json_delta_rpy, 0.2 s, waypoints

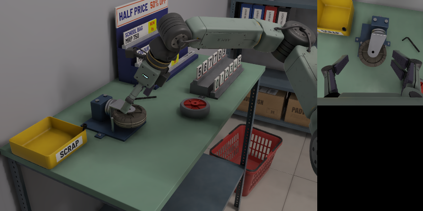R 710 -230 115, 46 -19 -87, -30 -95 4, 108. Base. Camera 563 602 559, 8 -87 -48, -100 -9 0

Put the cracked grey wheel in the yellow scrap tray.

{"arm": {"position": {"x": -9.1, "y": -5.0, "z": 0.4}, "rotation": {"roll": 2.1, "pitch": -1.8, "yaw": -6.2}, "grip": 1.00}, "base": {"forward": 0.1, "left": 0.0, "turn_left": 0.0}}
